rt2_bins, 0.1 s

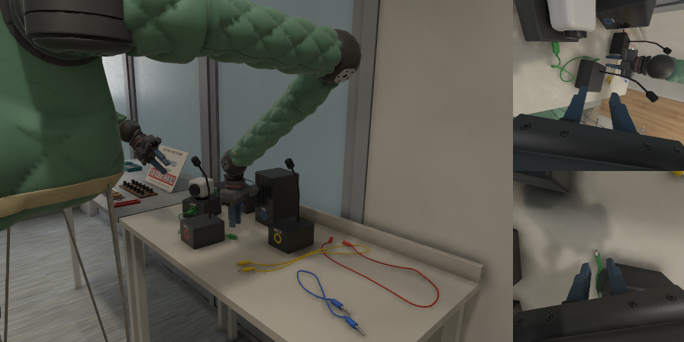R 628 163 67, 0 1 -100, -93 -38 0, 26. L 522 448 224, 29 -76 -58, -1 -61 80, 37. Base. Camera -88 -784 539, 63 74 -24, 76 -65 0

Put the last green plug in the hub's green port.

0 128 128 128 128 128 128 195 128 128 128 127 128 129 170 128 128 128
